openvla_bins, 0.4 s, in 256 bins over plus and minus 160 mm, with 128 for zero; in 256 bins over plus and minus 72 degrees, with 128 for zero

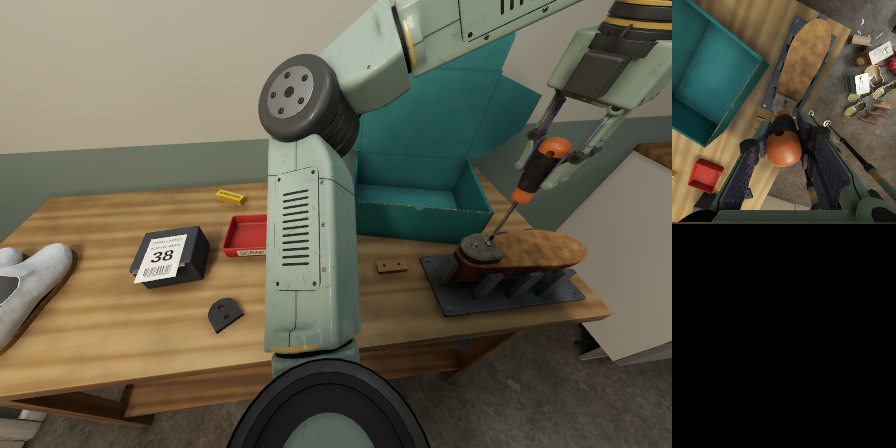R 291 -83 339, 2 67 74, 50 64 -59, 32. Base. Head -4 46. Camera 499, 0 -69 -72

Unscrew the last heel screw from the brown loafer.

130 129 128 129 187 193 50 128 128 128 128 128
